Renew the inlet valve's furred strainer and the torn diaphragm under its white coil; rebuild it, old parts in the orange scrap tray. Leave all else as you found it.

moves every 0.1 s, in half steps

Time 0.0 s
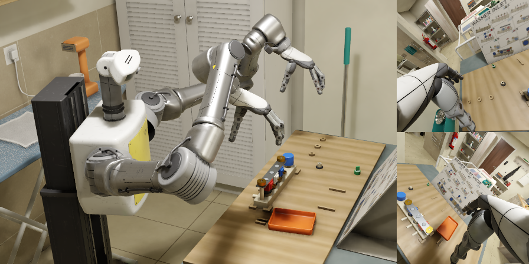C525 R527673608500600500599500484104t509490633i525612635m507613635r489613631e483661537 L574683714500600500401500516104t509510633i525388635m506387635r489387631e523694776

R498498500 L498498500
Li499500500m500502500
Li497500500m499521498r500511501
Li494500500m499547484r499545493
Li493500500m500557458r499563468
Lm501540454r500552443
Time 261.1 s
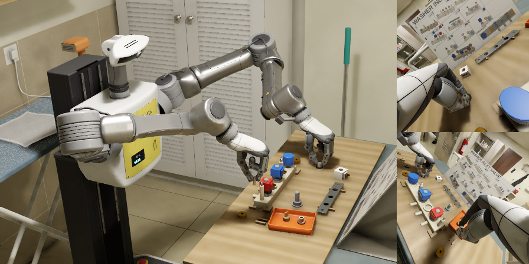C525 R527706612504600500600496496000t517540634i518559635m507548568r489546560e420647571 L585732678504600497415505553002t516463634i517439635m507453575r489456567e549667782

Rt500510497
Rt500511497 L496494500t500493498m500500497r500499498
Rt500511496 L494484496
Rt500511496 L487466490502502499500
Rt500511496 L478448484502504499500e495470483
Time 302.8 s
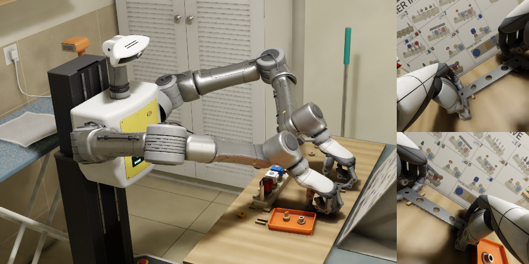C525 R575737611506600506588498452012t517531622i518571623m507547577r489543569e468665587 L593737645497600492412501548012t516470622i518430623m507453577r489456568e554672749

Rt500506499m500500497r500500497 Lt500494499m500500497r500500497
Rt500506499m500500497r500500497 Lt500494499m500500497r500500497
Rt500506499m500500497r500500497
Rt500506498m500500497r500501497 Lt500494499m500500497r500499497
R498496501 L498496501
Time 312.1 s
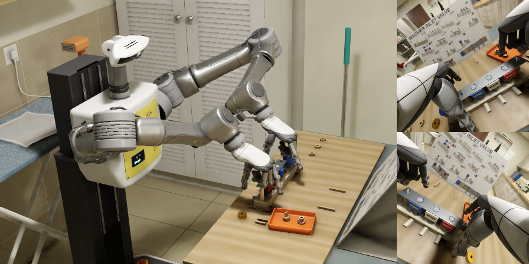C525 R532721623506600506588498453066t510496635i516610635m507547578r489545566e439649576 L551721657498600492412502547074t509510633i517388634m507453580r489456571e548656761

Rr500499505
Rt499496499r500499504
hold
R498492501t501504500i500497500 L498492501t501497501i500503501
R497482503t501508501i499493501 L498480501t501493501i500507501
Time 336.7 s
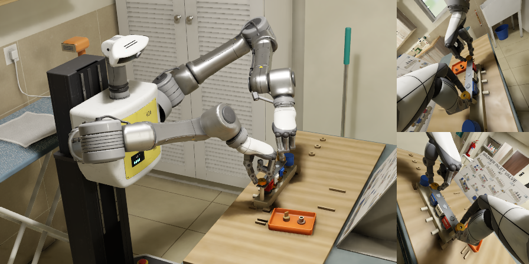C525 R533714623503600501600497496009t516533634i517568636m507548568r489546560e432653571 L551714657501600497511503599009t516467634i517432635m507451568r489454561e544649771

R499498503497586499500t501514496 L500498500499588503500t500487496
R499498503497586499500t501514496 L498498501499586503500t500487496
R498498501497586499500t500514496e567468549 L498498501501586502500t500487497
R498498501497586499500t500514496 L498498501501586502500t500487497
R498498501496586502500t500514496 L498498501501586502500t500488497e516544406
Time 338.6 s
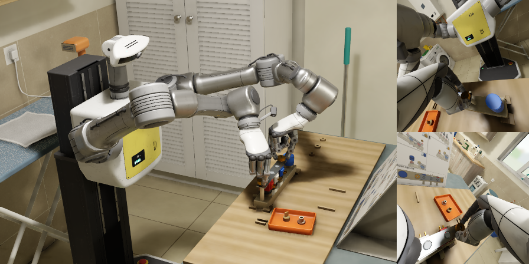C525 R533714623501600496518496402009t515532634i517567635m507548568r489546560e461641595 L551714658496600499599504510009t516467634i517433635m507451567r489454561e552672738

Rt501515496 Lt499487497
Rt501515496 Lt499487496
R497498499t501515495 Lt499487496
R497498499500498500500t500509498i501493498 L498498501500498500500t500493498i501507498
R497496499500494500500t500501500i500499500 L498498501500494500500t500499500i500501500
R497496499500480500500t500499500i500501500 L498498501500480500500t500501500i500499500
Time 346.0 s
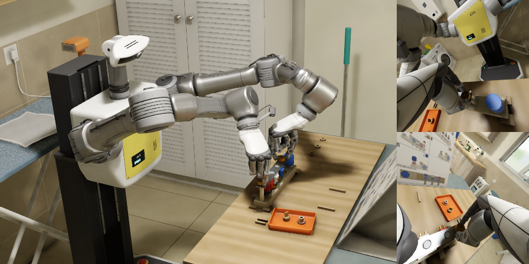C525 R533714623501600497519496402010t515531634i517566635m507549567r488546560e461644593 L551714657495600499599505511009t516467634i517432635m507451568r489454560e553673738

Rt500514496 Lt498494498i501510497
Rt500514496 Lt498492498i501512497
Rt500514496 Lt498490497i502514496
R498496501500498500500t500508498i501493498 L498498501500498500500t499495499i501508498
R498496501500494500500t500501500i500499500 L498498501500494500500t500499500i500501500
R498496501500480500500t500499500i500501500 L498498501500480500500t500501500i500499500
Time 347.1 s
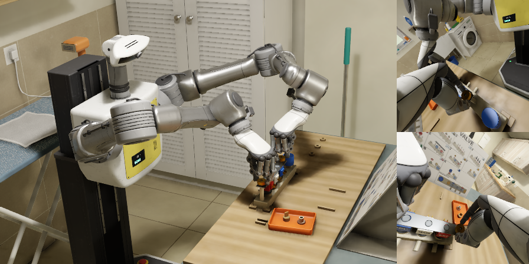C525 R533714623502600497575497434015t515528634i517570635m507549567r488546560e448648581 L551714657498600499572502569014t515470634i516429636m507451568r489454560e552667757

R496496500501388497500i500503500m500499504r500499503 L496494502496388500500t500501500
R497496499503396497500t500501500i500502500m500498507r500499506e426534451 L496496502496396500500m500500501r500500501
R497498499504402498500t500501500m500498508 L496496500496404500500t500501500m500501505r500502505e453408532
R499498498504408498500m500500507r501499506 L496496500497410499500t500501500i500499500m500502508r500501506
R499498498504414498500i499501500m500500505r501499505 L495498502497414499500m500502508r500501506
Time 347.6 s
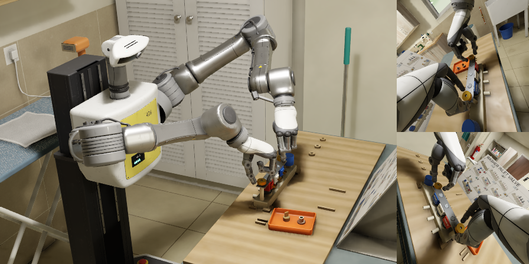C525 R533714623503600499599497511016t515528634i517573635m507546575r488545566e431655570 L551713657500600497498503600016t515471634i516427635m507452571r489455563e542646770

R502496499502414499500r501498504e508532488 L495498502497412499500m500502504r500501506
R501498502502410499500m499500502e533570481 L496498502497408499500m499500502e497488469
R499498503503402501500r500499501e555588487 L497498499499402498500m499500502r500501503
R498500501503394501500 L499500498499396498500
R497496503503388501500 L499498498501388497500m500499502
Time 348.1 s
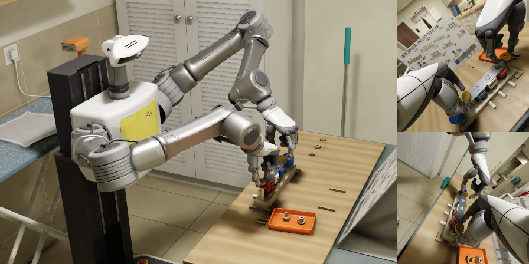C525 R533714623503600502553497585016t515528634i516574635m506546579r490543571e439670567 L551714658502600497420503559016t515472634i516426635m507454578r489457571e539640761

R496498506503384503500 L497498499501386497500e468458377
R498498505502386504500 L496498502503388497500
R498500505501402502500e599522557 L496500502503402497500m500499501
R498500505499420503500e579502555 L496500502504420498500
R498500505499446503500 L496498502504446498500
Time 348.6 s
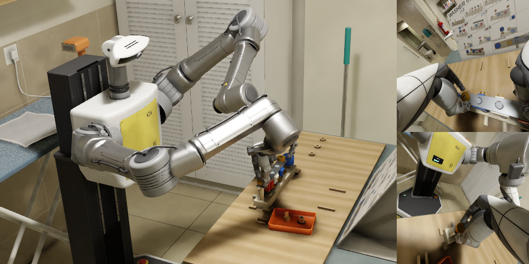C525 R532714623500600505467496594016t515528634i516574635m506547579r489543571e462677578 L551714657503600500403503475017t515472634i516426635m507453580r489457571e532632735

R498498505499468503500 L497498503502468499500
R499500503498484501500 L497500503502484499500
hold
L498498501
hold
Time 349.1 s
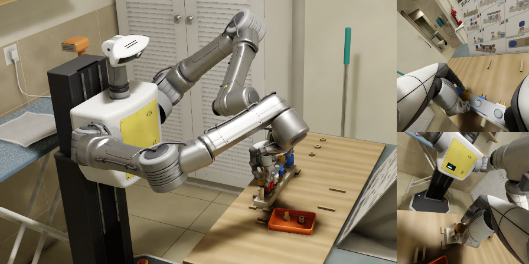C525 R532714623499600504453496588016t515528634i516574635m506547579r489543571e466677581 L551714658504600502408504460017t515472634i516426635m507453580r489457571e530632730

Rt500502500i500498500 Lt500499500
Rt501505500i500495500 Lt501496500i500503500
R497498503500502500500 L499498503500502500500
R497498503500504500500t500499500i500495500 L498498501500504500500t501496500i500503500
R497498503500506500500t500499500i500495500 L499498503500506500500t500501500i500503500
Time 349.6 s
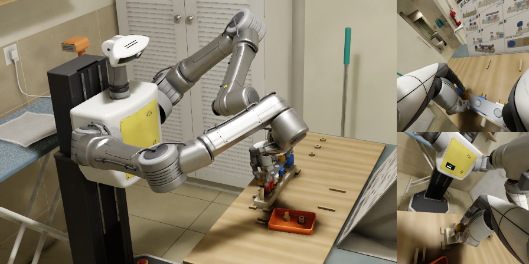C525 R532714623498600504454496589012t515530635i516570636m506547579r489543571e466677581 L551714657503600502408504461013t515470634i517428635m507453580r489457571e530632730

R499498503500510500500i500495500 L499498503500510500500t500502500i500503500
R499498503500514500500t500504499i500497499e494494496 L499498503500514500500i500503500
R498498501500522500500t501510498i501493498m500500499r500501499 L499498503500522500500i500503500e505500517
R498498501500532500500t501515496i502488496m500500497r500500497 L498498501498530501500i500504500
R498498501500546500500t501516496i502486496r500500497 L499498503497546499500i500504500
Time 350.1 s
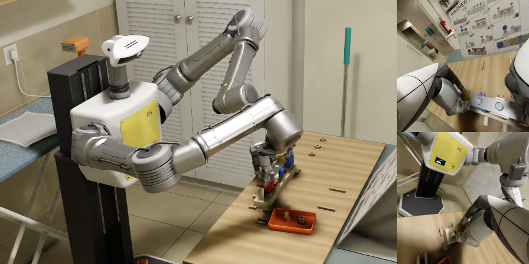C525 R532714623499600504469496595010t515530634i517567635m506547578r489544570e462676578 L551714657504600501403504477013t515472634i517432635m507453580r489457571e531632735

R498498501500560500500t501516496m500500497r500500497 L497500503500560500500t500497500i500502500
R498498501500574500500t501515496m500500497r500500497e436486463 L497500503500572500500t501492499i501506498m500500498r500500499
R498498501500582500500t501515496i502486495m500500497r500500497 L498498501498580501500t501487497i502511496m500500496r500500497e531528585
R498498501501586497500t501515496m500500497r500500497 L499498503498586501500t501487496i502513495
R498498501501586497500t501515496m500500497r500501497 L499498503498586501500t501486496i502514495m500500497r500500497
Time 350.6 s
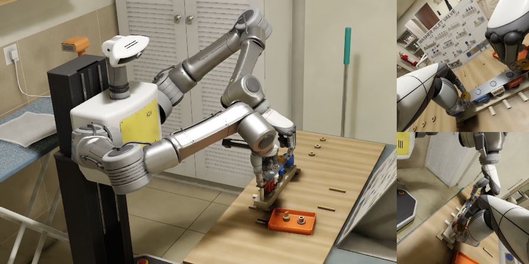C525 R533714623501600503539497592009t515531634i517566635m507547573r490543564e445671570 L551714657504600499412504546010t515468634i517433635m507453576r489457568e538637753

R498498501501586497500t501515496i502487496m500500497r500501497e433454486 L499498503498586501500t501486497i502514496m500500497r500500497e523536582
R498498501501586497500t501515496m500500497 L499498503498586501500t501487497m500500497r500500497
R496496502499586498500t501515496m500500497r500501498 L499498503498586501500t501486497m500500497r500500497
R498498501499586498500t501515496m500501497 L501498502496586502500t501487496m500500497r500499497
R498498501499584498500t501514496r499502499 L501498502497584503500t500487496m500500497r500499497
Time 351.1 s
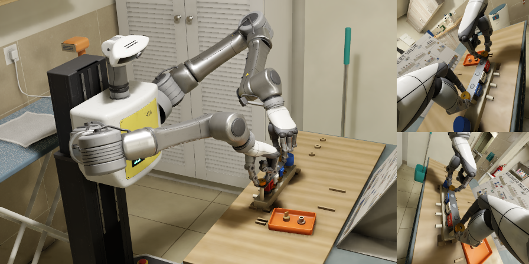C525 R533714623502600502589498546009t515532634i517567635m507547569r489545561e432659568 L551714657502600497461503592009t515468634i517433635m507452572r489456564e541644769

R496498502500584496500t501514496m500501499 L501498502499582503500t500487496m500500497e519536509
R498498501498584496500t501514496 L503498501500582500500t500488496m500500497r500499498
R499498503499586498500t501514496 L501498502498584501500t501487496m500499497
R499498503500586500500t500513496 L501498502499586503500t501487496r500499499
R499498503497586499500t501514496 L499498503501588502500t500487497r500498499
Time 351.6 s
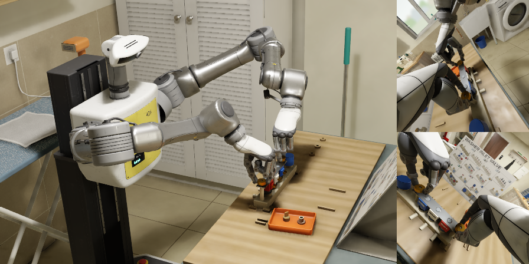C525 R533714623504600500594497467010t516532634i517567635m507548568r489547560e437655572 L551714657499600496540504591010t516468634i517433636m507451568r489455561e548657768

R498498501498586501500t501514496i503485495e569468548 L499498503501586502500t500488497
R498498501498586501500t500514496 L498498501501586502500t500488497
R499498503498586501500t501514496i502486495 L498500501503586503500t500488497e514544407
R499498503496584502500t501514496 L498500501503586501500t500488497i502515495
R499496503496576502500t501514496 L498498501503576501500t500488497
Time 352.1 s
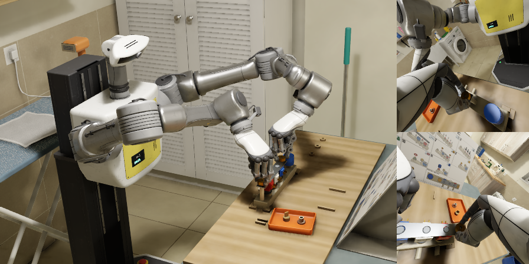C525 R533714623502600498546497411010t515531634i517566635m507548568r489547560e454648585 L551714657497600497592504539010t516468634i516433636m507451567r489453560e553670750

R497496503496564502500t501514496 L498498501503564501500t500488497e494516417
R497498503496546502500t501514496 L498498501503546501500t500488496
R497496503498530501500t501514496 L498498501503530501500t500488496
Rt501514496 L498500501502514499500t500488496
R498498501t501514497 Lt500488497
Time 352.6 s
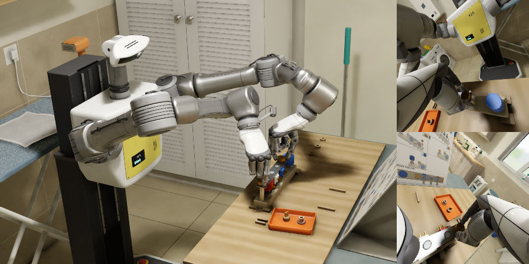C525 R532714623501600496518496402010t515532634i517567635m507548568r489547560e462646592 L551714657496600499599504510010t516468634i516433636m507451567r489453560e552673738

Rt501514497 Lt500488497
Rt501514496 Lt500488497
Rt501512497i502489497 Lt500490497i502512496
R498498501500498500500t500504499i500496499 L499498503502496499500t500496499i501505499
R498496501500490500500t500499500i499500500e497498497 L499498503500490500500t500501500i500499500
R498496501500468500500i499500500e479500481 L498496501500468500500
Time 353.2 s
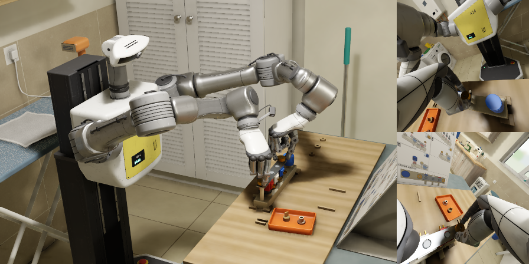C525 R533714623501600496521496402011t515530634i517567635m507548568r489547560e461646592 L551714658496600499599504513011t515468634i517432636m507451567r489453560e552672739

R498496501500444500500i500501500 L498496501500444500500t500501500
R498496501500418500500t500499500 L496496502500416500500t500501500i500500499e503478586
R498496501502400499500t500498500i501502500 L496496502500398500500t500503500i500499500
R496496500501388497500t499497499i500503499e412540423 L499494503498388501500t500504500i500497500e485450605
R497496499501386497500m500500501r500499501 L498494501496386502500t500502500
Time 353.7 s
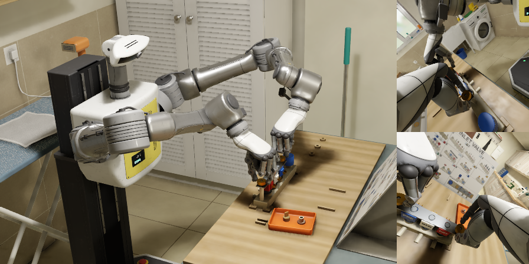C525 R533714623503600497587496450016t515527634i517571635m507548568r489546560e446651578 L551714657498600498557502582016t515472634i516428636m507451567r489453560e552665760

R497496499501392497500t500499500i499503500m500499506r500498505 L496494502496392500500i500497500m500501504r500501503e462422573
R497498499504398498500t500501501m500498508r500499506 L496496502497398499500m500502507r500503506
R497498499504406498500m500499507r501499506 L496496502497406499500i500499500m500502508r500503507e449404518
R499496498504414498500t500501500m500501504r501499505 L494498501496414500500m500500506r500502507
R500498500502418499500m500501504r500499504 L495498502496418500500m500500505e482468495
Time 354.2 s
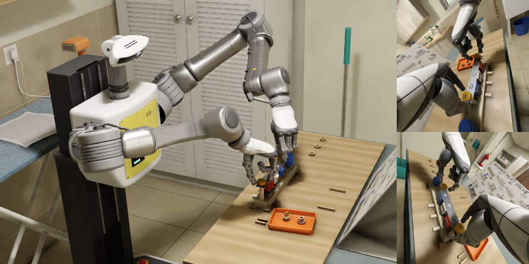C525 R532714623503600500595497532017t515527634i516574635m507547577r489544569e431657569 L551713657501600497476503597017t515472634i517426636m507453577r489457569e541643770

R501498502502414499500r500499503e517542488 L496500502497414499500m500500502r500500503e508508483
R501498502503408501500e539578485 L498500501499406498500m500500502
R498498501503400501500m500500502 L499500498499398498500m500499502r500500501
R496498502503392501500m500500501 L497498499499392498500
R497496503503386501500 L497496499499388498500e477460388
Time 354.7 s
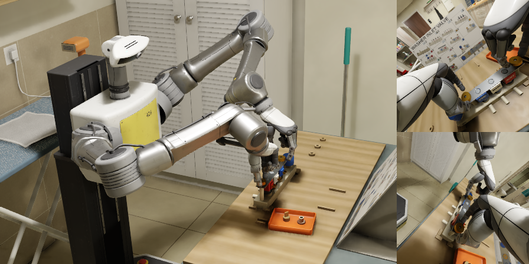C525 R533714623503600503537496593017t515527634i516574635m507547580r489543571e441672568 L551714657503600497410503544017t515472634i517426636m507453580r489457571e540641759

R498500505502384504500 L498500501502386499500
R498500505502394504500 L498500501504394498500e462468377
R498502505502410504500e593514558 L496500502504410498500
R497498503499430503500 L496498502504430498500
R497498503498454501500e547496538 L497498503502454499500e480494443
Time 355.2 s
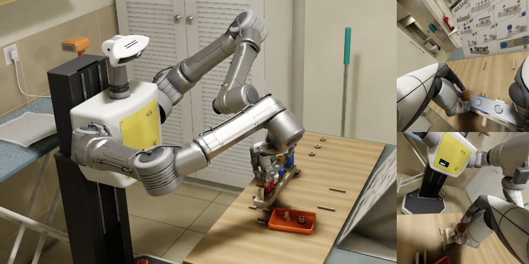C525 R532714623499600505460495591017t515527634i516574635m507547580r489543571e463678579 L551714657503600500406503467017t515472634i517426636m507453580r489457571e532633734

R497500503498474501500 L497500503502474499500
Le489494479
L496500502502496499500
hold
L499498503
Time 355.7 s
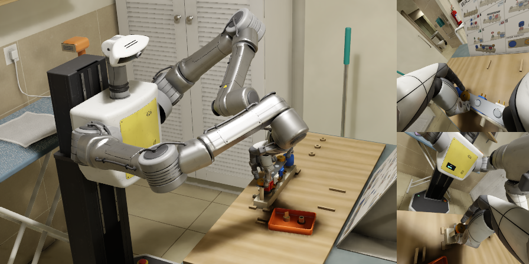C525 R532714623499600504453496588017t515527634i516574635m507547580r489543571e466677581 L551714657504600501408504460017t515472634i517426636m507453580r489457571e530632730

Rt501503500i500497500 Lt500498501i500504500
Rt501505500i500495500 L499498503500502500500t501497501i500506500
R499498503498502501500t501505500i500495500 L499498503500504500500t501496500i500506499
R499498503498504501500t500499500i500495500 L499498503500504500500t501495500i500506500
R499498503500508500500t500502499i500498499 L499498503500506500500t500499500i500505500
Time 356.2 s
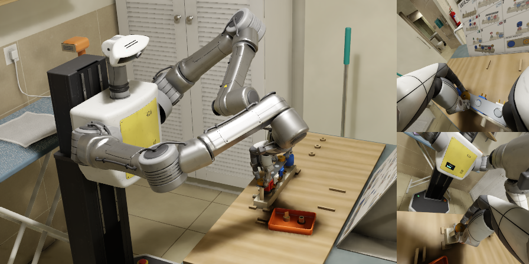C525 R532714623498600503454496589012t515530634i516570636m507547580r489543571e466677581 L551714658504600502408504462011t515469635i517432636m507453580r489457571e530632730

R499498503500512500500t501508498i501493498m500500499r500500499 L499498503500510500500t500495499i500504499
R498498501500516500500t501514497i502489497m500500496r500500497 L499498503500516500500t501490497i501508497m500500497r500500498
R499498503500524500500t501515496i502487496 L498500501500526500500t501484495i502513495r500500497
R496498502500536500500t501514496i502487496m500500497r500500497 L498498501500538500500t501485496m500500496r500500497
R497498503500552500500t501514496i502486496m500500497r500500497 L499498503498552501500t501485496i502514496m500500497r500500497
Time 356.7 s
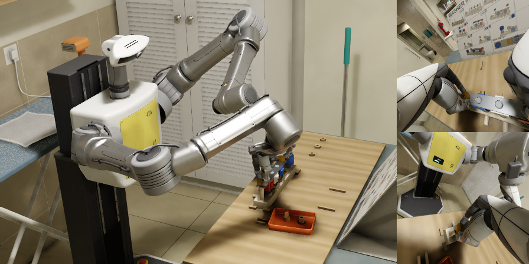C525 R532714623498600503476496597009t515532634i517567635m507547576r489543567e462677578 L551714657504600502401504485009t515468634i517433635m507452576r489457568e532632735

R499498503502566499500t501515496m500500497r500500497e443490464 L499498503498564501500t501485496m500500497r500500497
R498498501501578497500t501515496i501488496m500500497r500500497 L499498503497576499500t501485496m500500497r500500497e528522579
R498498501499584498500t501515496m500500497r500501497 L499498503497584499500t501485496m500500497r500499497
R498498501500586500500t501515496m500500497r500501497e422466471 L499498503498586501500t501485496m500500497r500499497
R501498502502586499500t501514496m500500497 L501498502498586501500t501485496m500500497r500499497
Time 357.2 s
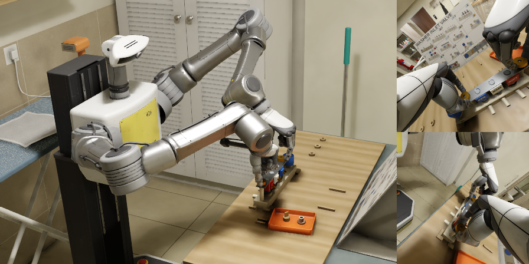C525 R533714623500600503545497589009t515532634i517567635m507547571r489544562e444671569 L551714657504600499414504552009t515468634i517433636m507452572r489456563e539638755

R498498501501586497500t501515496m500500497r500501498 L500498504498586501500t501485496m500500497
R498498501500586496500t501515496m500501498 L500498504498586501500t501485496m500500497r500499498e513530564
R498498501500586496500t501515496m500501498r500501499 L501498502499586503500t501485496m499499497
R498498501501584497500t501514496r500502499 L501498502499584503500t501485496r500498499
R499498503499584498500t501514496 L501498502498582501500t501485496
